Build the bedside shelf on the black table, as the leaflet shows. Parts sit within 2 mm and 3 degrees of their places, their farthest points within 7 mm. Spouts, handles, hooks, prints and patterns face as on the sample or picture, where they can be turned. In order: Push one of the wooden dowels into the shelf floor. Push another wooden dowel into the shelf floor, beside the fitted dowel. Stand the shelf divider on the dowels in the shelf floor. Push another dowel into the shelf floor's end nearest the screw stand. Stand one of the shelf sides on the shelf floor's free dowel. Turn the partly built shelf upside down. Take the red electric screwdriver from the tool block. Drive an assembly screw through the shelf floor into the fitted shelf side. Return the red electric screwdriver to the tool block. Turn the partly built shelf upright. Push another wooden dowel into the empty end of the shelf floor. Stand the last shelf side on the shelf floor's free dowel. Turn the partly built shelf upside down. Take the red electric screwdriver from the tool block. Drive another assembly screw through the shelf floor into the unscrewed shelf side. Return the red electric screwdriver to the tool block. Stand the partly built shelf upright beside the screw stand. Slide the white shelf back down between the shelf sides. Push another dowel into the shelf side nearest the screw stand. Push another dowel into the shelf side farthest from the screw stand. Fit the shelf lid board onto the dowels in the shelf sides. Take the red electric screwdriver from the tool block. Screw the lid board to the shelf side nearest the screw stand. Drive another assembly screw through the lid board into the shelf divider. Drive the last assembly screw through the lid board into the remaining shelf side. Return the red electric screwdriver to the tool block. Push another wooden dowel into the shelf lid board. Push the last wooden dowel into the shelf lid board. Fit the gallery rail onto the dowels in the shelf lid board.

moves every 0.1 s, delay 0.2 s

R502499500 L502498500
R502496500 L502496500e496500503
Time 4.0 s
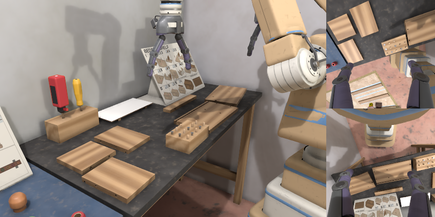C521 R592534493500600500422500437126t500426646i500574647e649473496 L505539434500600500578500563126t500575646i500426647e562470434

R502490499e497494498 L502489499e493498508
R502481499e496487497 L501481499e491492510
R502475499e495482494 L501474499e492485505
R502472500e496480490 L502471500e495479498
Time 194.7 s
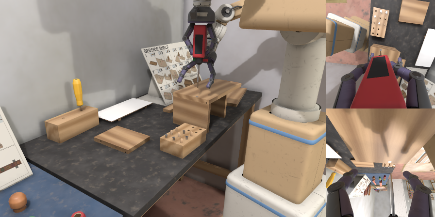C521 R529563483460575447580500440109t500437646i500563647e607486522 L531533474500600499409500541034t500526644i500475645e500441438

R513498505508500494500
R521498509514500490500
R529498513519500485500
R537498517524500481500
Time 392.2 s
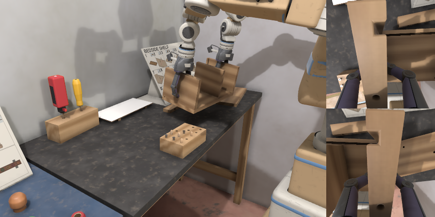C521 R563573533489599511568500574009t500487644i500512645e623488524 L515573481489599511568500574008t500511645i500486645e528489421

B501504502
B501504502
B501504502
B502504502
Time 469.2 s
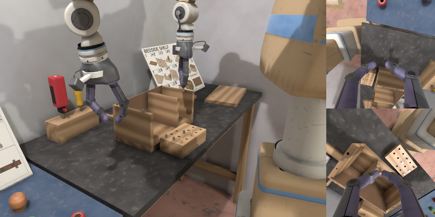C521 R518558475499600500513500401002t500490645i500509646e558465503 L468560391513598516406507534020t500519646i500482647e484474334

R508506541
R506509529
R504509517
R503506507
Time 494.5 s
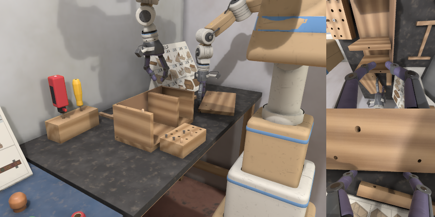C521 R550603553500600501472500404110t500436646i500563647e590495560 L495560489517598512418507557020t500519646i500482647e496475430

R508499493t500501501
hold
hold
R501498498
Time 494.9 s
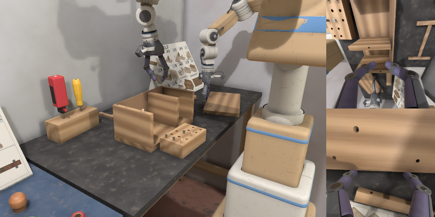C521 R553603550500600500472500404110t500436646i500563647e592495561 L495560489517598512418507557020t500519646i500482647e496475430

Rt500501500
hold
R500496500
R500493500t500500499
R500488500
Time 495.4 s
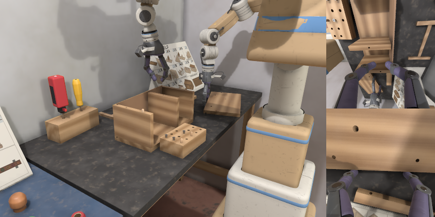C521 R553603550500600500471500404109t500437647i500563647e592495561 L495560489517598512418507557020t500519646i500482647e496475430

R499483501t500499500
R500480500t500499500
R500481499
R501485499
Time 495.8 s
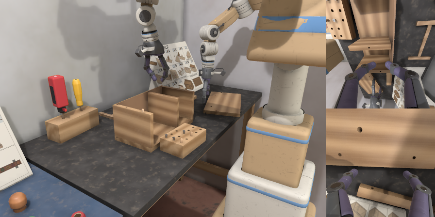C521 R553597551500600500471500404110t500437646i500563647e592491563 L495560489517598512418507557020t500519646i500482647e496475430

R501490499
hold
hold
hold
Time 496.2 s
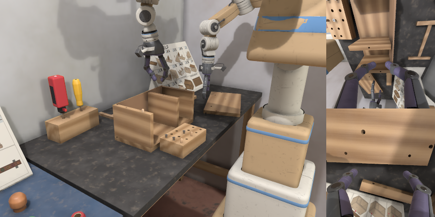C521 R553593551500600500471500404110t500436646i500563647e593489564 L495560489517598512418507557020t500519646i500482647e496475430

hold
hold
R500499499
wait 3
R503497501500496500500t500502500i500498500 L508498500501499500500t500512500i500488500
R507495505499491501500t500506501i500492501 L517498502502498500500t500523500i500476500
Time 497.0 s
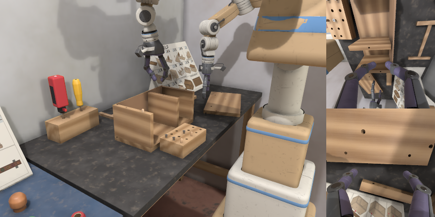C521 R553593551500600500471500404110t500436646i500563647e593489564 L495560489517598512418507557020t500519646i500482647e496475430

R513493511498485501500t500502500i500498500 L529499504503496500500t500533500i500466500
R518493517498479502500t500506501i500492501 L540500506504495500500t500529500i500469500
R522495521497473502500t500501499i500500499 L550502509505493500500
R526496525497468502500t500501500i500495500 L557503511505492499500t500508499i500490499
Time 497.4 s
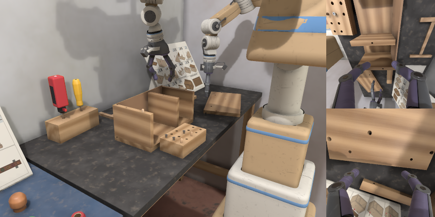C521 R556592554499600498487498401102t500440646i500558647e598486568 L503560491516597516416505554072t500546647i500457647e494477428

R526497526497467503500i500502499 L559508511506492499500
R527498526497466504500e528499512 L558513511506493499500
R526499526497466504500e529502509 L554521510506493498500
R526499525497467505500e525503508 L550528509505493498500
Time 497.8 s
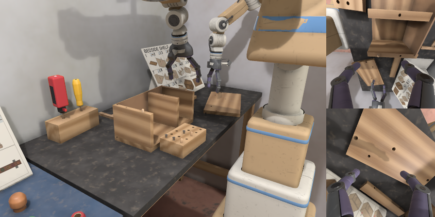C521 R566591565497600493532494406098t500441646i500556647e610483574 L526563497514596525411501545099t500558646i500442647e498485432

R526498525497467505500i500501500e522502506 L547535508505494499500
R526499525498467505500e520503504 L543540507505494499500
R524500524498468506500e516503502 L539539506505495499500
R523503522498470506500e511507501 L536539505505495499500
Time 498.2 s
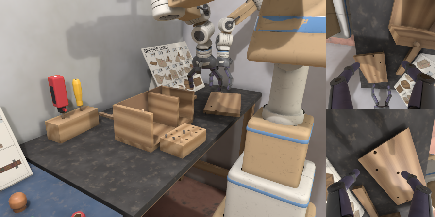C521 R577591576495599486573494432100t500441646i500558646e621484577 L547576502513593533407500536099t500558646i500442647e507499438

R519503518499476505500e508508500 L529532504504496499500
R514503512499482504500 L520523503503497499500
R508502506500489502500 L511513501
R504501502 L505505500
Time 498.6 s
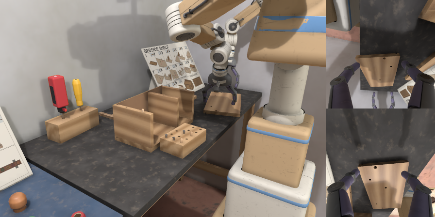C521 R586593585494598481593499464100t500441646i500558646e626486577 L561591505512591539405500530099t500558646i500442647e517510440

R501499499500499500500 L502501499
hold
hold
hold
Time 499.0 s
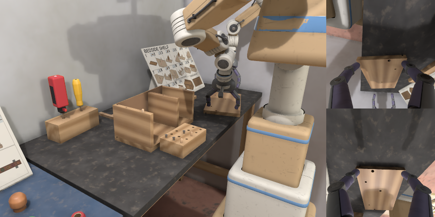C521 R587594586494598480596500471100t500441646i500558646e626486577 L563594505512591540404500529099t500558646i500442647e518511440

hold
hold
L499498498
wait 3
R498499498 L499499498 B500499499
R492499497500499500500 L495499496500499500500 B498497496
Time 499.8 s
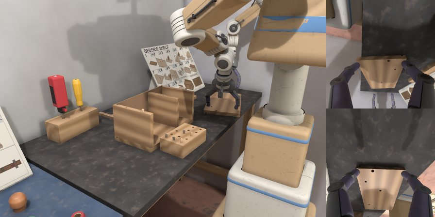C521 R587594586494598480596500471100t500441646i500558646e626486577 L563594505512591540404500529099t500558646i500442647e517511439

R485498495500498500500 L490499493500498500500 B497495491
R479498492500497500500 L487498491500497500500 B495492487
R474498491501497500500 L483498489500496500500 B494490483
R470498490501496500500 L480499488500496500500 B493489481
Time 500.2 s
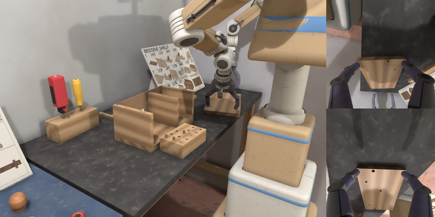C521 R586594586494598480596500471100t500441646i500558646e625487577 L563594505512591540404500529099t500558646i500442647e517511440

R468498490500496500500 L480499487500496500500 B492488480
R468498490500496500500 L479499487500496500500 B492488480
R471498491500496501500 L481499488500497500500 B493489481
R474498492500497501500 L483499489500497500500 B494490483
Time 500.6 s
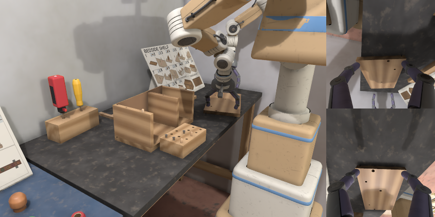C521 R587594586494598480596500471100t500441646i500558646e626489574 L563594505512591540404500529099t500558646i500442647e515511441

R480498493500498500500 L487499491 B495492487
R486498494501498500500 L491499494500498500500 B497494491
R494498496501499500500 L496499496
R498498498
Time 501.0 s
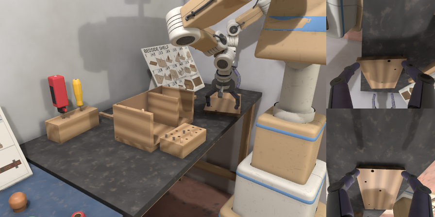C521 R587594586494598480596500471100t500441646i500558646e627490572 L563594505513591540404500529099t500558646i500442647e514510443

hold
hold
hold
R501501498 L501502499
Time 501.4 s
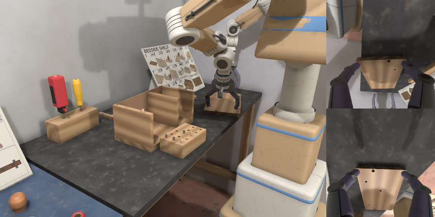C521 R587594586494598480596500471100t500441646i500558646e626490572 L563594505513591540404500529099t500558646i500442647e514510443

R501505498 L501506500
R501509498 L501510501
R501513499 L502513501
R501514498 L502515501501499500500
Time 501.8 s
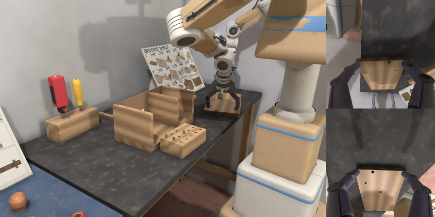C521 R587596586494598480596500471100t500441646i500558646e625492571 L563597505512591540404500529099t500558646i500442647e515512443

R501514497 L501515501
R500510496 L501512502
R499506494 L502507503
R499502492 L503502505
